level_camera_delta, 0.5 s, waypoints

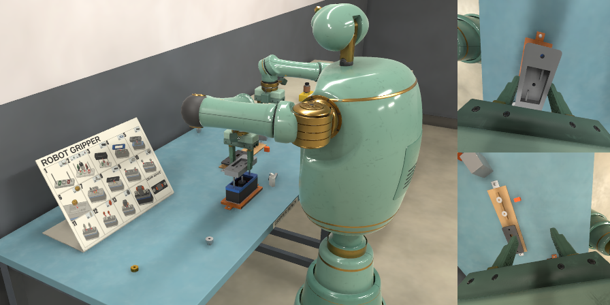R 149 663 1797, 0 100 1, 86 0 -51, 66. L 30 719 1497, 0 100 0, -86 0 51, 56. Base. Camera 845, -1 41 91, 100 2 0

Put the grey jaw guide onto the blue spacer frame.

R500500500 L503510499500500499488 B500500500
